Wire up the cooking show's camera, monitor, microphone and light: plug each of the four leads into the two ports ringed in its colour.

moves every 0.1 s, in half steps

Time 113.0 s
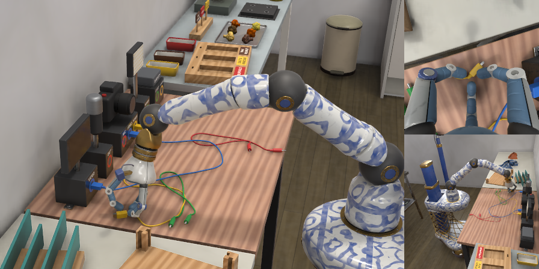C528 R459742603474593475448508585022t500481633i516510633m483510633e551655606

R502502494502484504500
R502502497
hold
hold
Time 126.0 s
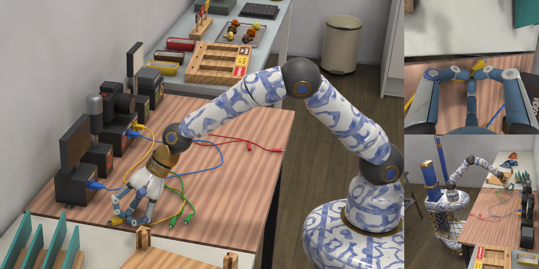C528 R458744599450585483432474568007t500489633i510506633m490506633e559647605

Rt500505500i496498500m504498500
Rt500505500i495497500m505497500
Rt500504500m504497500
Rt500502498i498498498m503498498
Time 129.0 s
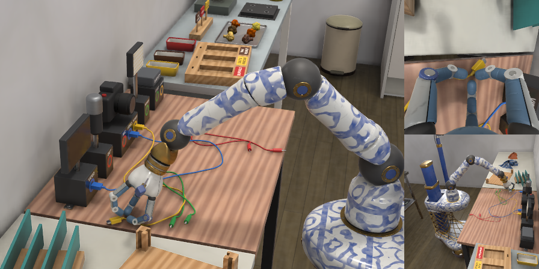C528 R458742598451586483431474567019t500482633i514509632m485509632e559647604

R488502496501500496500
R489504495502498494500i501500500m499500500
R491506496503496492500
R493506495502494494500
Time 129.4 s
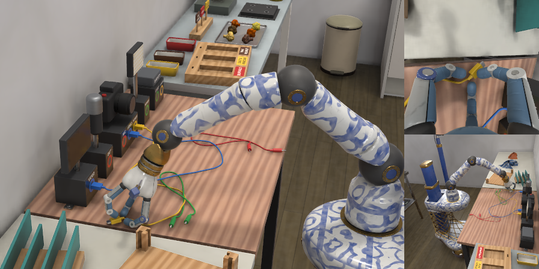C528 R455744597456588483428476566023t500480632i516510633m483510632e556650602

R498506496501492498500
hold
hold
Rt500500501
Rm500499501
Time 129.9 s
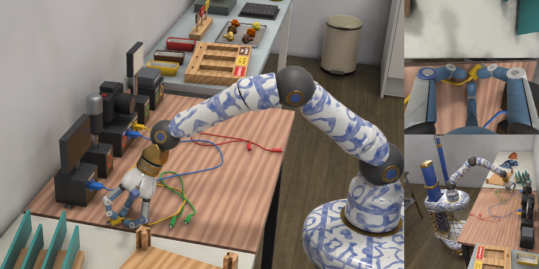C528 R455744597457588482426476563022t500481632i516510633m483510632e555651603

R500502500499498502500
R498500499497494508500
R497498498495490514500
R498498499495494511500t500499501
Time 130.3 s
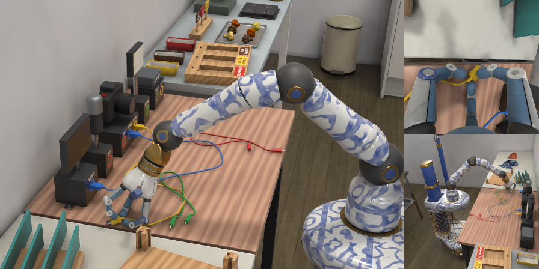C528 R455744597453586479425474561021t500481633i516510633m484509633e556650606

R498498499497498505500
R498500499
Rt500503500i498498500m503499500
Rt500505500i496497500m505498500
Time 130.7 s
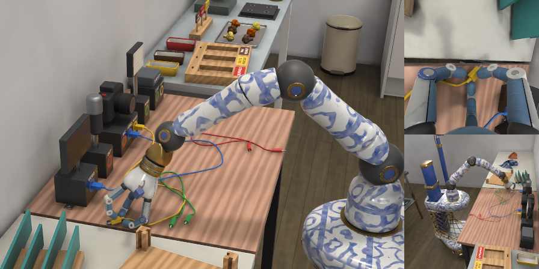C528 R455743596451584477425473561021t500481633i516509632m484509633e556650608

Rt500505499
Rt500505499i496498500m505497499
R500500500t500504500i496498500m505497500
Rt500499500i498499500m501499500
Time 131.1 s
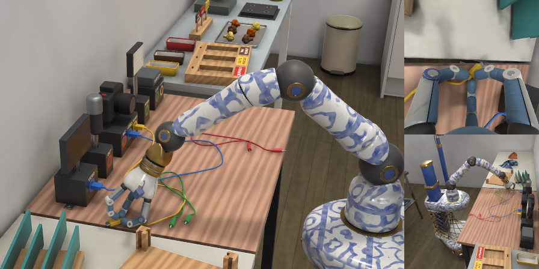C528 R455744596451584477425473561010t500487633i512507633m489507633e556650608

Rt500502498i496498497m505497496
hold
Rt500504498i495498497m505497496
hold
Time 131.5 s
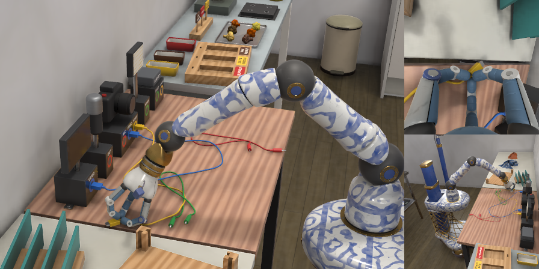C528 R455744596451584477425473561005t500488632i509505630m491505631e556650608

Ri497498499m505497497
R500502500t500504498i497498499
Rt500505497i497498499m506496496
Rt500505497m507495495
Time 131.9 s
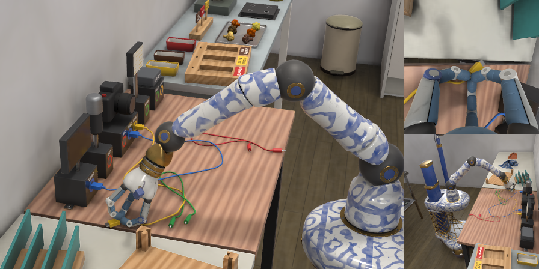C528 R455744596451584477425473561002t500489632i506504629m492505632e556650608

Rt500506496i497498499m508494494
R500502500t500507496i496498499m508493493
Rm509493492
Rt500508495i495498498m510492491
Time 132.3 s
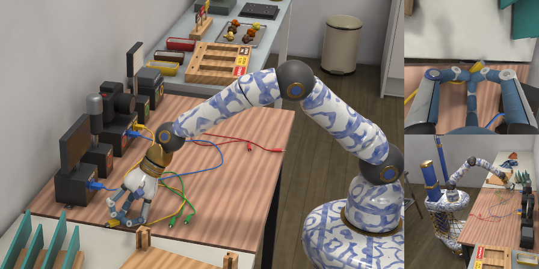C528 R455744596451584477425473561001t500490632i506503629m492505632e556650608

Rt500508494i494497497m511491490
Rt500509494m512490489
hold
R500500500t500510493i493497497m513489488
Ri490494493m514491489
Rt500511492i489494491m515491487
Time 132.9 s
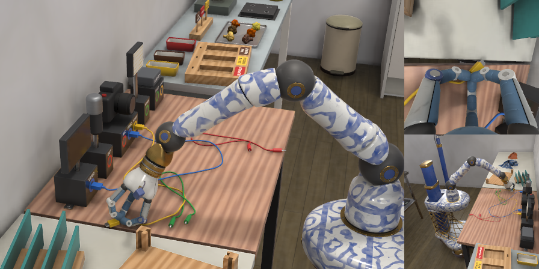C528 R455744596451584477425473561000t500490632i505502630m492505633e556650608

hold
Rt500512491i488494490m516490486
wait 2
R499490502
R499478502
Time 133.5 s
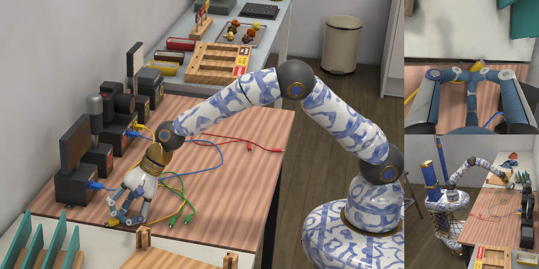C528 R455743597451584477425473561000t500491632i505503630m493505633e556649608

R500466500
R501456498
R501450498
R502450501
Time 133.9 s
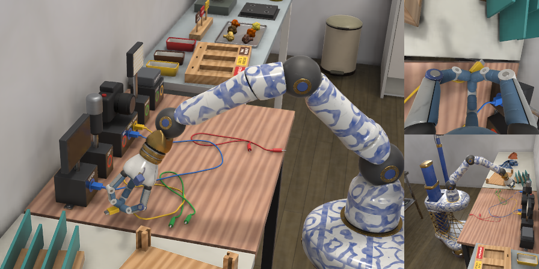C528 R455733596451584477425473560000t500491632i505503630m493505633e559646607

R500468500
hold
hold
hold
B500499500
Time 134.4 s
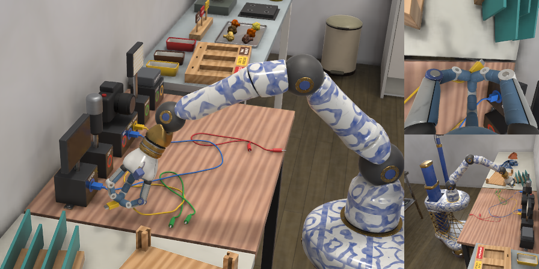C528 R455730596451584477425473561000t500491632i505503630m493505633e560645606

B502492500
B505479500
B508464500
R501498506 B511453499
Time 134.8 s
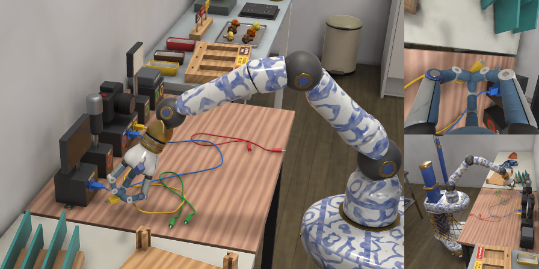C528 R455731605451584477425473561000t500491632i505503630m493505633e561645615

B513446499
B513443499
B512446500
B510455500
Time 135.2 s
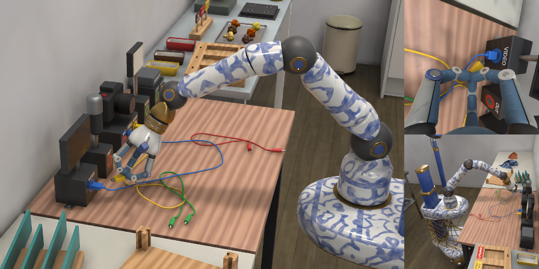C528 R456730630451584477425473561000t500491632i505503630m493505633e561645639

B508466500
B504481500
hold
hold
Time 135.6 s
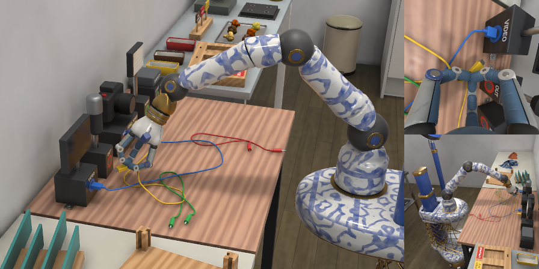C528 R456730640451584477425473561000t500491632i505503630m493505633e561645650

hold
hold
hold
hold
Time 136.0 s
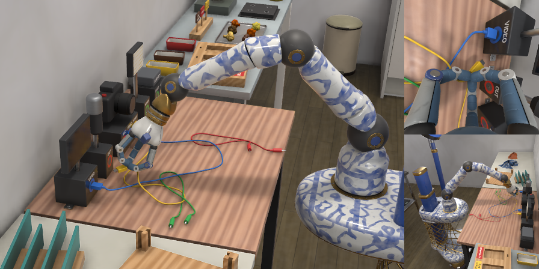C528 R456730639451584477425473561000t500491632i505503630m493505633e561645649

R504500512
R506498526
R510498541500502500500
R513498551500504500500
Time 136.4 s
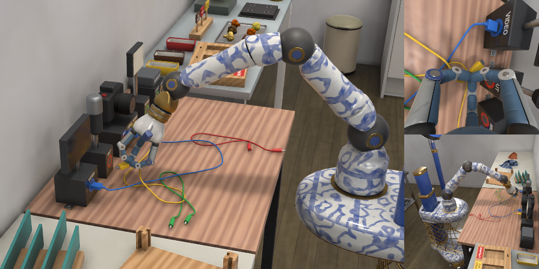C528 R457730644451584478425473561000t500491632i505503630m493505633e562644652

R518496564500508500500
R521496574500510500500
R523498582500510500500
R524498591500512500500
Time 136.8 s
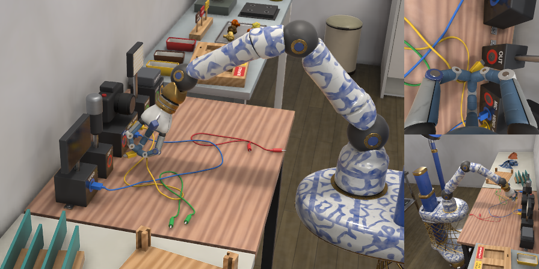C528 R461730660449584481430473566000t500491632i505503630m493505633e565641658

R525496593498516499500
R526496592500518500500
R526498592500518500500
R526498592500518500500
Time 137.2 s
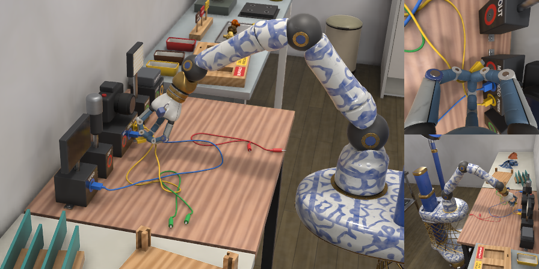C528 R467729680447584487439473574000t500491632i505503630m493505633e568639664

R525496593500520500500
R525496593500520500500
R525498593500520500500
R525498593500522500500
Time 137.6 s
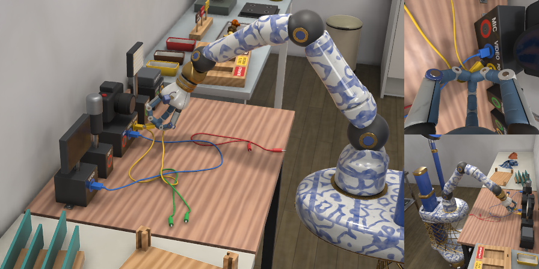C528 R472729701446584494450473582000t500491632i505503630m493505633e570639670

R526496592500522500500
R526496592500522500500e499506519
R523498592500520500500e496508519
R523496592502520501500e496508524
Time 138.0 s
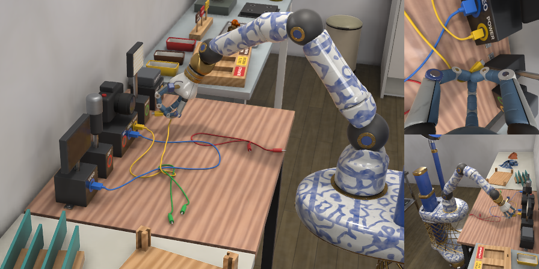C528 R477728721445584502464474589000t500491632i505503630m493505633e570640675

R525496593502520501500e496510527
R526496592500520500500e495512528
R524498591500518500500e495514531
R525498593500518503500e493518534
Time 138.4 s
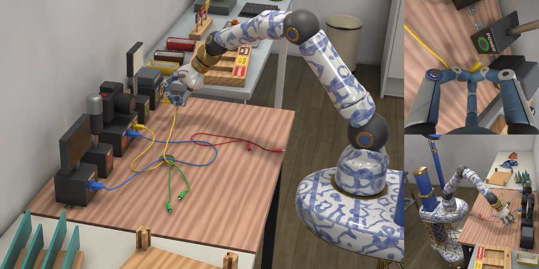C528 R483727741446584510477474594000t500491632i505503630m493505633e569642681

R524498595500516503500
R522498591502514501500
R517502588500512500500
R511508581500510500500
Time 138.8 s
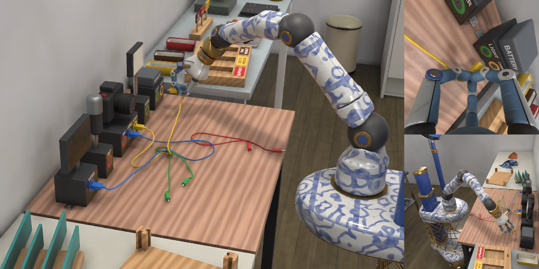C528 R487727761447583516487474596000t500491632i505503630m493505633e568648690

R502518567502506501500
R493524549502504501500
R485524528
R482524515
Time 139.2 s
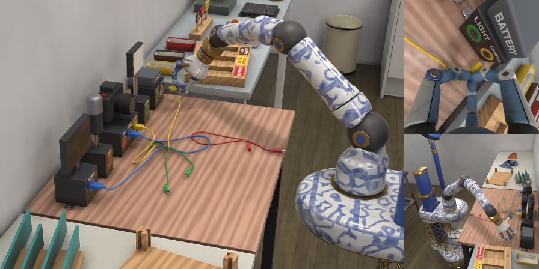C528 R486732772447583517490474596000t500491632i505503630m493505633e564656697

R488514504
hold
hold
hold
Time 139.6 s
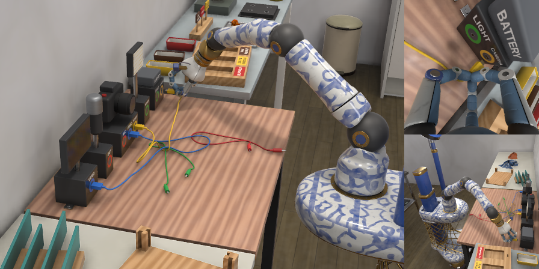C528 R485734773447583518491474596000t500491632i505503630m493505633e563658698

hold
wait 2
R496500502500500503500t500514490i485492488m518488483
R490502503498502506500t500514489i485492487m519488482
R490504503500502507500
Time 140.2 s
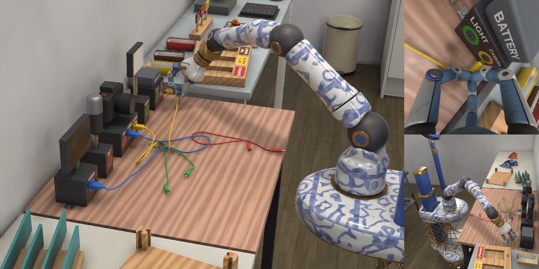C528 R483735773445582518492474596000t500491633i505503630m493506633e563658699

R489502502500502507500t500515489i484491486
R489500502
R489502502
R490502503t500515488
